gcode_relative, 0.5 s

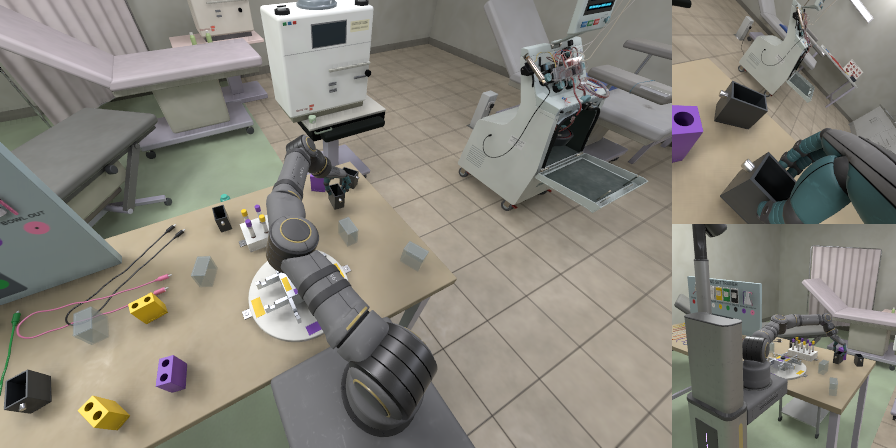R 596 -185 76, 0 0 -100, -11 -99 0, 31, tips 13 18 104, 18 61 105, 3 62 106. Base. Camera 10 122 673, 58 -30 -76, -46 -89 0

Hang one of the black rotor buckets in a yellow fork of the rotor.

G91 G1 X-88.2 Y59.6 Z44.9 A0.4 B3.3 C2.2 S16.4
